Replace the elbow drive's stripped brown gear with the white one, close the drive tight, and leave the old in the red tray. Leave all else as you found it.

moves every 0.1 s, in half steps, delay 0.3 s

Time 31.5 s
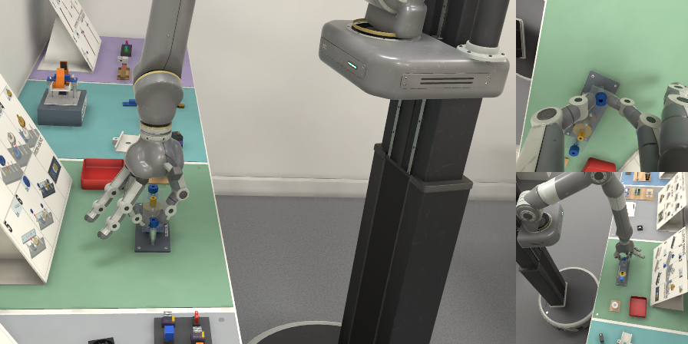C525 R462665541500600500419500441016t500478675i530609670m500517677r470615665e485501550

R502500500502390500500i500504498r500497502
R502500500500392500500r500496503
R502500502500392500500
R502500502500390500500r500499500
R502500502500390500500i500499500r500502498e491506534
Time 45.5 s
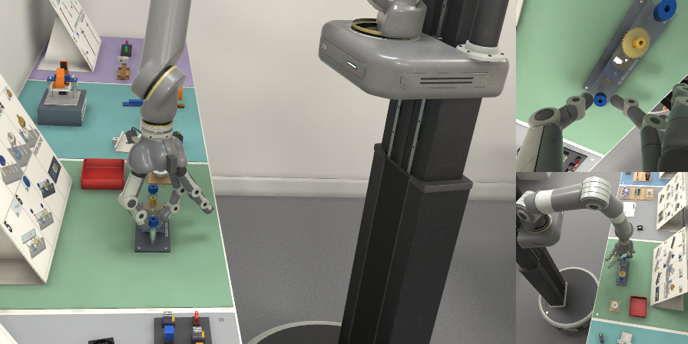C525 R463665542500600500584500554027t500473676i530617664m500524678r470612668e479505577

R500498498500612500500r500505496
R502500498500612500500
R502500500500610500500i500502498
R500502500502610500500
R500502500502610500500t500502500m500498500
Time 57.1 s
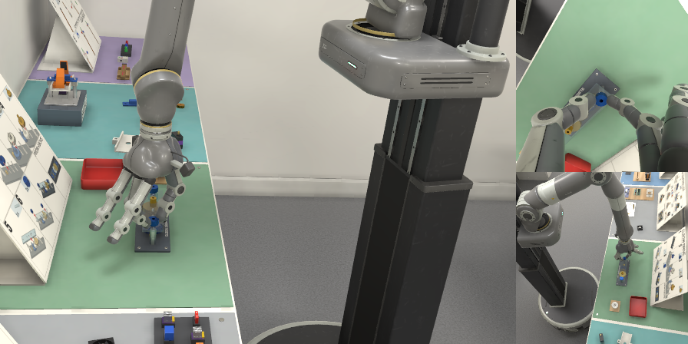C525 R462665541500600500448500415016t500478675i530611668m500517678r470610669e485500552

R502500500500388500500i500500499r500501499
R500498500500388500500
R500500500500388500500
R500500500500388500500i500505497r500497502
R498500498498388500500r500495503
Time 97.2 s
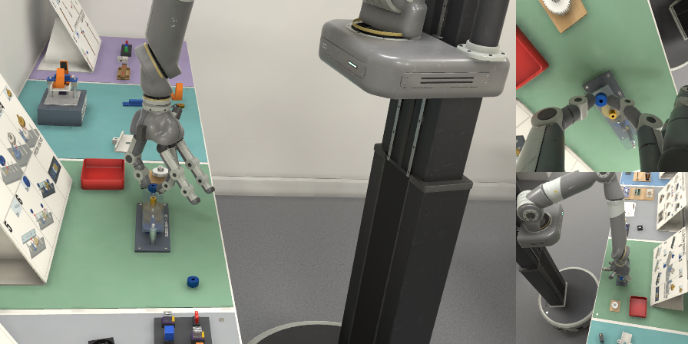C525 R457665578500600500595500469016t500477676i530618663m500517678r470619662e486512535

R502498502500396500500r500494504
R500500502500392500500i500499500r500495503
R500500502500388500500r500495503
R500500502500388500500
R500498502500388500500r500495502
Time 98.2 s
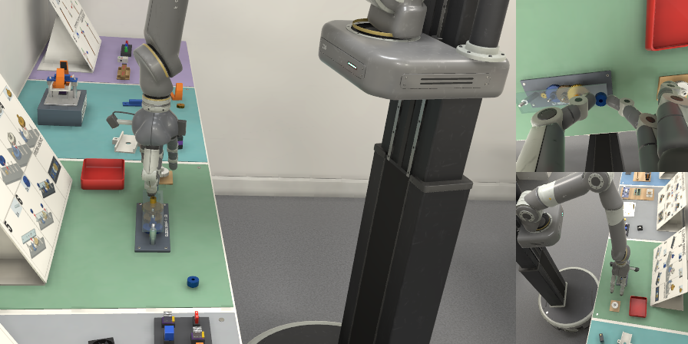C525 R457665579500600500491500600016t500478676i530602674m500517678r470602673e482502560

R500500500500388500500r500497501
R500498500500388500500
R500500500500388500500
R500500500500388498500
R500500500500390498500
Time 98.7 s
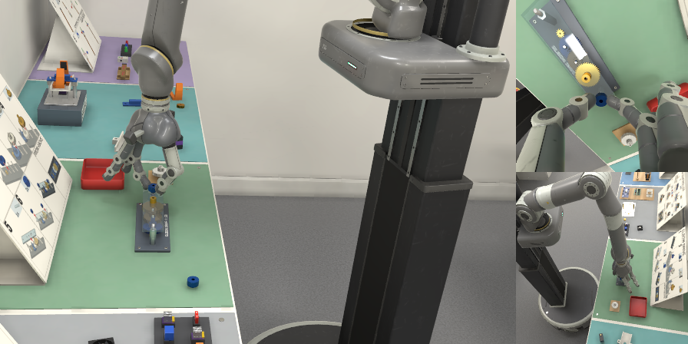C525 R457665578500600500404500526016t500478676i530602674m500517678r470595676e481500573

R500500500500390500500
R500498500500388500500
R502500500500388500500
R502500500500390500500
R502500500500390500500
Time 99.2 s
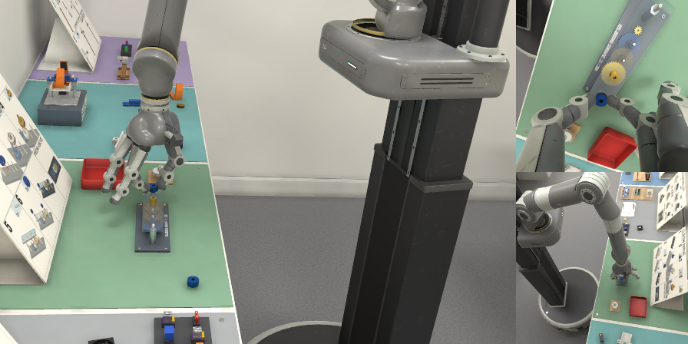C525 R457665578500600500425500434016t500478676i530602674m500517678r470595676e481500579

R502500500500388500500
R502500500500388500500
R502500500500390500500
R502500500500390500500
R502500502500388500500
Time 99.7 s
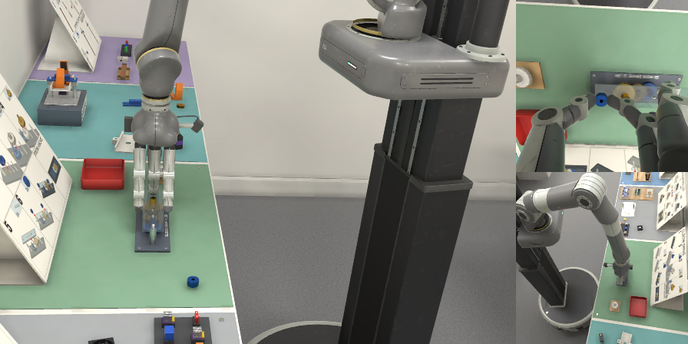C525 R457665578500600500525500403016t500478676i530602674m500517678r470595676e482500586

R502500502500388500500
R502500502500398500500t500507498i500504498m500490497
R502500502500420500500t500501500i500501500m500498500
R502500502500448500500t500499500m500501500
R502500500500476500500t500498500m500503500
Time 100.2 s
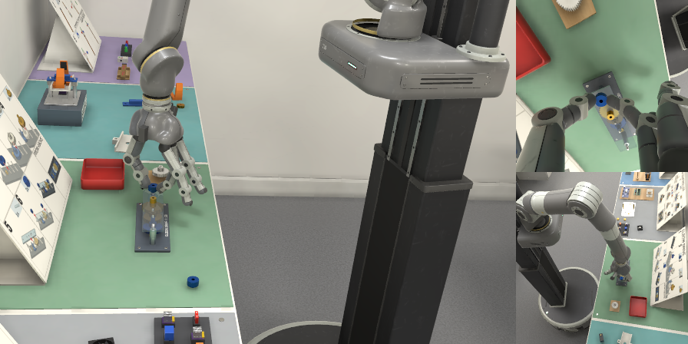C525 R457665578500600500598500478016t500478676i530602674m500517678r470595676e483502596

R500500500t500497499m500504499
Rt500497500m500504500
Rt500497499i500506497m500504500r500505497
R500500500500510500500t500499500i500509494m500503500r500510495
R498498500500532500500i500513492r500519489
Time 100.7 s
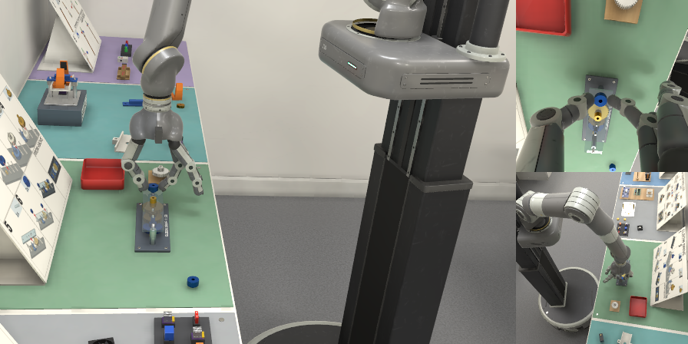C525 R457665578500600500598500522022t500475676i530600675m500520678r470595676e483503601

R498496498500560500500i500512492r500519488
R498498498500588500500i500511492m500501500r500518488
R498498500500606500500r500512491e495490456
R500500500500612500500i500506495r500508494
R500500498500612500500i500505495
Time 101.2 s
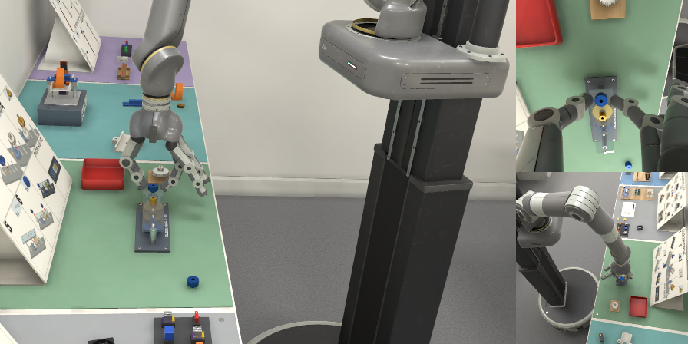C525 R457665578500600500600500496027t500473676i530612667m500524678r470611667e483502599

R500500500500612500500i500505496r500502498
R500500500500612500500i500505496
R500500500502612500500
R500498500502610500500i500505496r500501499
R500498500500610500500
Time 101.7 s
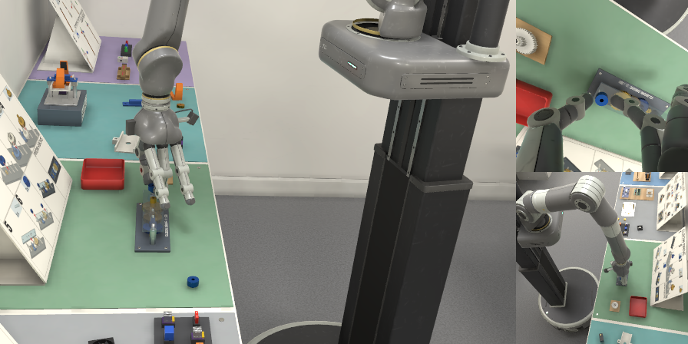C525 R457665578500600500533500406028t500473676i530619662m500524678r470624658e482500586

R500500500500610500500
R500500502500612500500
R500500500500612500500i500502498
R500500500500612500500
R500500500500610500500
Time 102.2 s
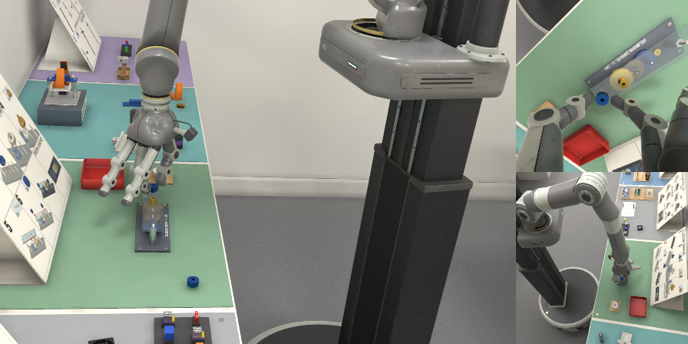C525 R457664578500600500440500420028t500473676i530623658m500524678r470625657e482500580

R500500500500610500500
R502500500500612500500
R502500500500612502500
R500498500500610502500
R500498500500610500500
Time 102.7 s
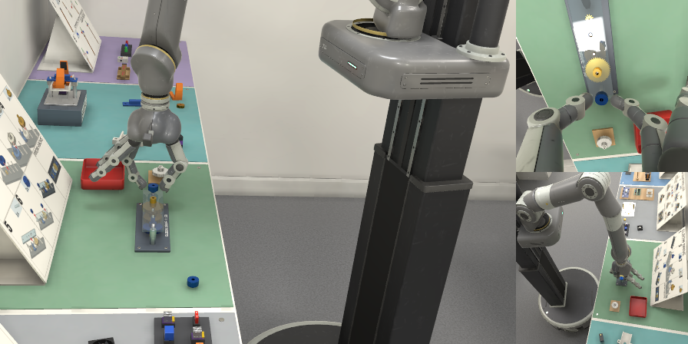C525 R457664578501600500402500518028t500473676i530623659m500524678r470625657e482500573

R500500500500612500500
R500500500500612500500
R502500500500610500500
R502502500500610500500
R500502500500610500500
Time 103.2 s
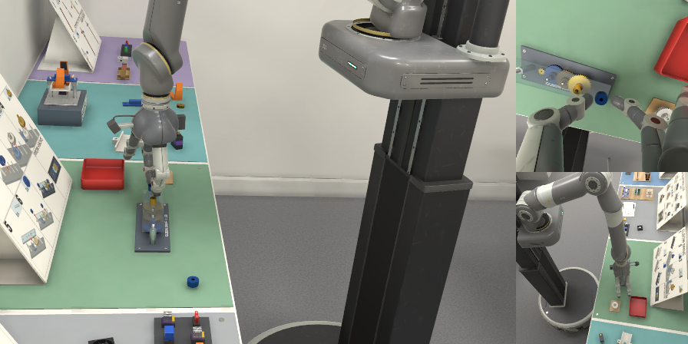C525 R457664578500600500483500598028t500473676i530623659m500524678r470625657e482501561

R498500500502612500500
R500500500502610500500
R500502498500606500500
R502504500500602500500i500502498
R500502500502600500500t500504499i500501499m500495499r500498502
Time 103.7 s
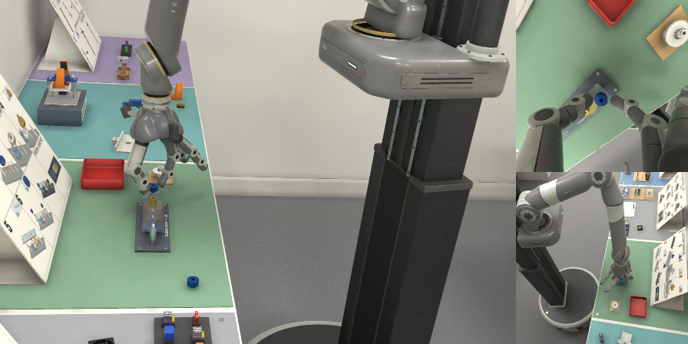C525 R457664579500600500573500569028t500473676i530623659m500524678r470625657e484505548

R500502498502598500500t500504500i500502498m500497500r500500501
R500502498500584500500t500505500m500496500
R502502500500562500500m500497501
R502500500500532500500t500499500m500496500
R502500498500504500500m500496500r500501499
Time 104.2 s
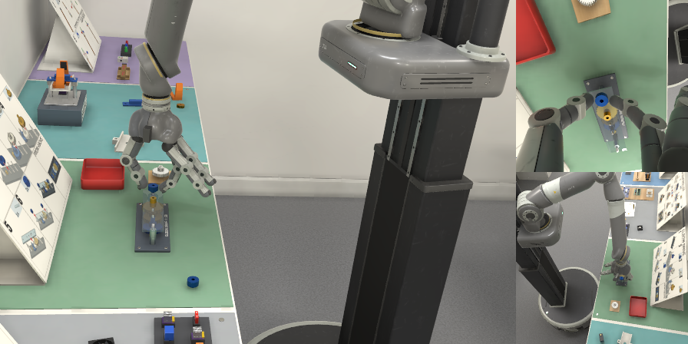C525 R457665578500600500597500475023t500475675i530622660m500522677r470624657e487512535

R502500500500476500500t500501500m500499500
R502500502500452500500t500506498i500502498m500494498r500500499
R500500502500428500500t500511497i500498502m500488495r500496503
R500500502500410500500t500513496i500494505m500483493r500493506
R500500502500402500500i500491507r500493506
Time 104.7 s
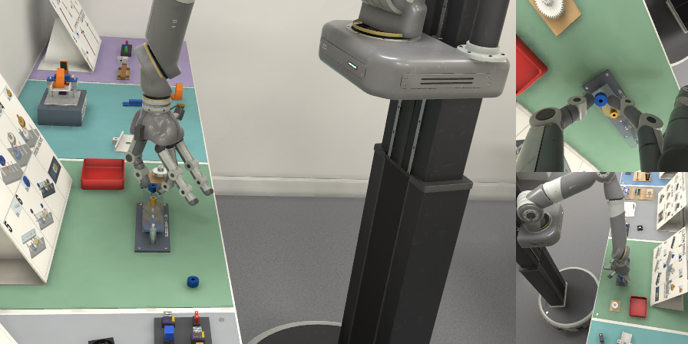C525 R457665578500600500589500455020t500475676i530622660m500519678r470623658e487513533

R500498502500398500500i500491506r500494504
R500498500500396500500i500494504r500495504
R500500502500396500500i500498502r500495503
R500498502500394500500r500494504
R500498502500390500500
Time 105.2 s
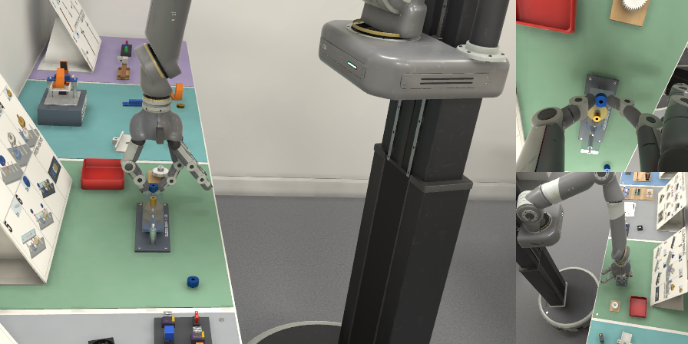C525 R457665579500600500588500547016t500478676i530609670m500517677r470611668e484507544

R500500502498388500500i500499500r500495503
R500500502498388498500i500497502
R500498502500388498500i500496503
R500498500500388500500i500495503r500498501
R500500500500390500500i500499500r500498501
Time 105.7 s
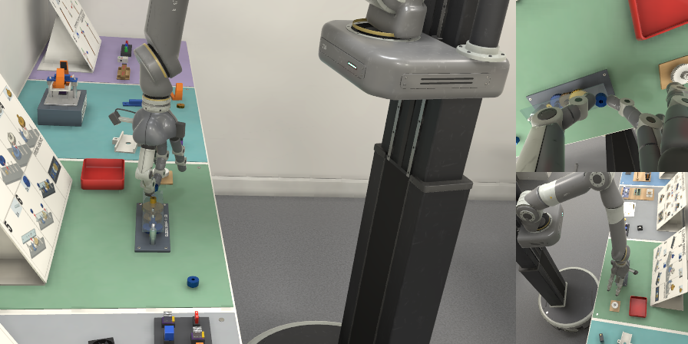C525 R457665579500600500502500600016t500478676i530607671m500517677r470604672e482502560

R500500502500390500500i500502498
R500498500500388500500i500500499r500498501
R500498500500388500500i500496502
R500500502500390498500i500494503r500498501
R500498500500390498500i500493503
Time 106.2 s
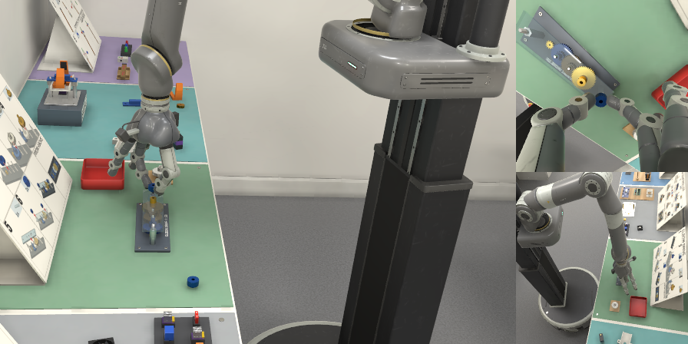C525 R456665578500600500412500547016t500478676i530605672m500517677r470602674e481500571

R500498500500388500500
R500500502500388500500i500495502r500498500
R500498500500388500500
R502498500500390500500r500498501
R502500500500390500500r500497501
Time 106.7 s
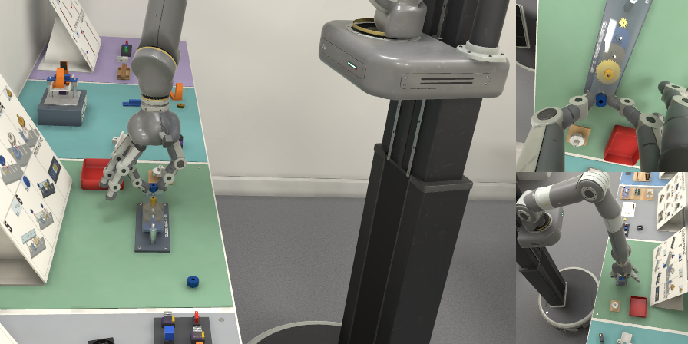C525 R457665578500600500418500442016t500478676i530596675m500517677r470600675e481500578

R502500500500388500500
R502500502500388500500
R502500500500388500500
R502500502500390500500
R502498502500390500500
